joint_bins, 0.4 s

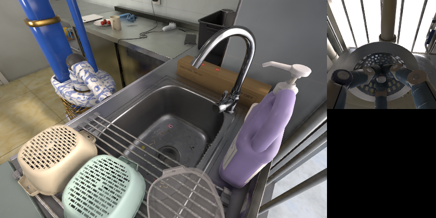R joints 6 108 2 70 2 -108 -60, 654 -68 403, 92 -16 36, -5 87 50, 2, tips 0 -10 145, 7 3 145, -8 4 146. Torso joints 210. Base. Camera 1000 -368 1234, -43 57 -70, 79 61 2

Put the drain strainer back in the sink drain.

129 89 128 185 128 153 129 0 128 128 128 128 128 128 129 128 127 128 128 128 128
